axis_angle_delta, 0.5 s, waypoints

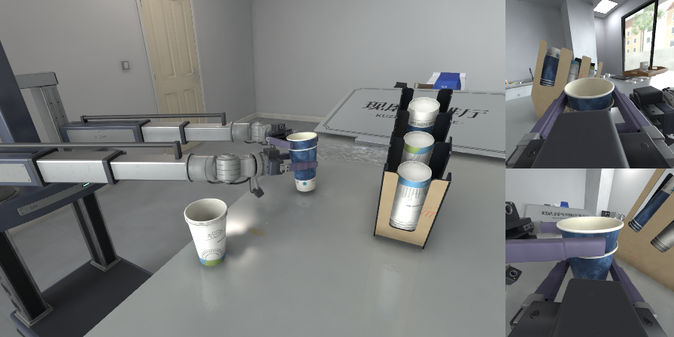R 901 323 96, 58 81 -12, 82 -58 1, 71. L 892 320 151, 85 -51 11, -51 -86 0, 80. Camera 1139 -373 406, -47 78 -42, 87 50 -5

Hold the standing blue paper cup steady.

right position: 0.3 -0.3 0.0; rotation: 0.47 0.68 -0.57 1.1; gripper: 6.3
left position: -1.0 0.6 0.0; rotation: -0.29 -0.06 0.96 0.2; gripper: 8.0
